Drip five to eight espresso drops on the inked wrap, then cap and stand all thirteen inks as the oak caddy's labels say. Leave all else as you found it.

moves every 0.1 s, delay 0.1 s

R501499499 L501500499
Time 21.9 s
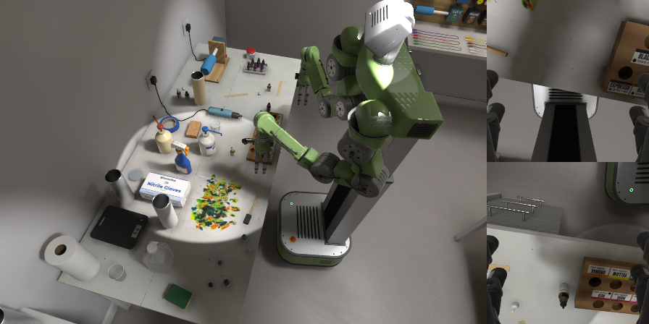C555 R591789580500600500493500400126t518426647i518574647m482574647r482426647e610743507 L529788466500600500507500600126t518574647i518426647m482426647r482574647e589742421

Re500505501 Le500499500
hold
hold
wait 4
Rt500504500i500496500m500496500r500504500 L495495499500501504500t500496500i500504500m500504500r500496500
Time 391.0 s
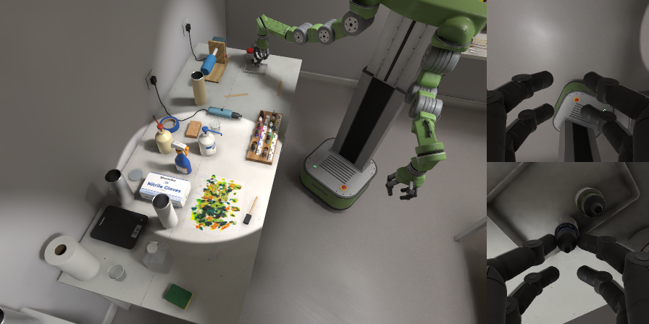C555 R539814694500600500432500573016t518484646i518516647m482516647r482484647e593736641 L660756403499600499408499539027t519522646i518478646m482478646r482522647e690712472

Rt500511495i500482492m500483493r500516493
Rt500521489i500468482m500470483r500530483
Rt500524487i500466479m500469481r500531481
Rt500519491i500473486m500482490r500518491
Rt500519491
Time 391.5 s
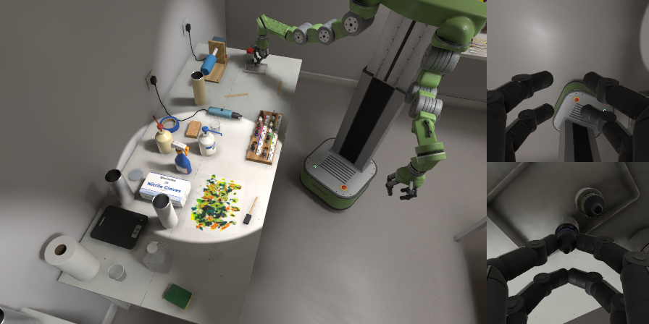C555 R539814694500600500432500573011t518486646i518513645m482505642r482495642e593736641 L660756403499600499408500539027t519522646i518478646m482478646r482522647e690712472

Rt500520491i500472486m500482490r500518490
Rr500519490
R502499499
Rt500519491i500472486m500482490r500518490
Rt500518492i500473487m500483491r500516491
Rt500517492i500474488m500484492r500515492
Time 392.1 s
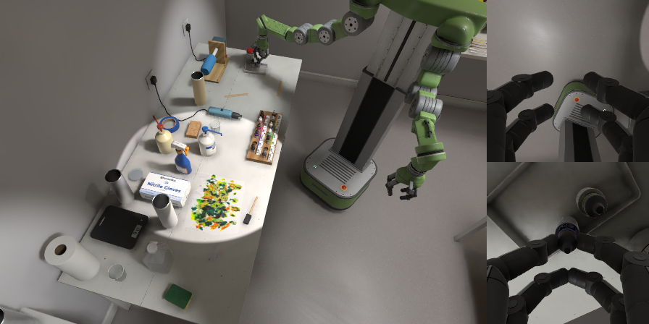C555 R539814694500600500432500573011t518487646i518513646m482505642r482495643e593736640 L660756403499600499408500539027t519522646i518478646m482478646r482522647e690712472

Ri500475488m500485492
Rt500516493i500476489m500486493r500514493
R502496500t500515493i500477489m500487493r500513494
R502492500m500487494r500512494
R501484500i500478490
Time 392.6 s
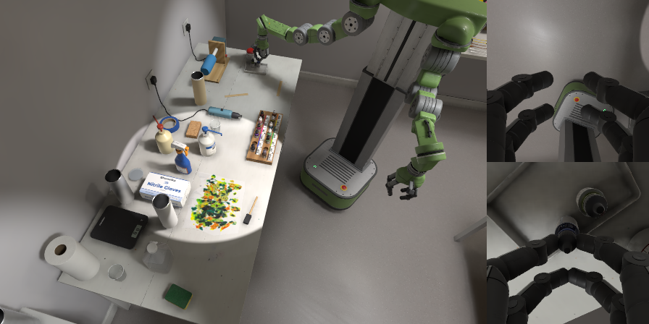C555 R539813694500600500432500573011t518486646i518513646m482505643r482495643e593736640 L660756403499600499408500539027t519522646i518478646m482478646r482522647e690712472

R501473499t500515494m500488494
R501467493500497500500t500514494r500512494
R500467484500493500500
R498472472499488500500i500479491m500489495r500511495
R496480459499482499500t500514494i500480491r500510495
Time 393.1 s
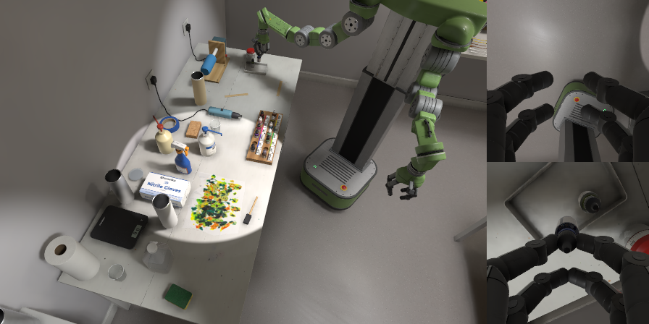C555 R539800691499600500429499570011t518486646i518513646m482506643r482495643e595739637 L660756403499600499408500539027t519522646i518478646m482478646r482522647e690712472

R495488450500478499500
R494492445500477500500t500513494i500481491m500490495
R494493444499476500500r500509495
R494493443499476499500
R494492443499476499500
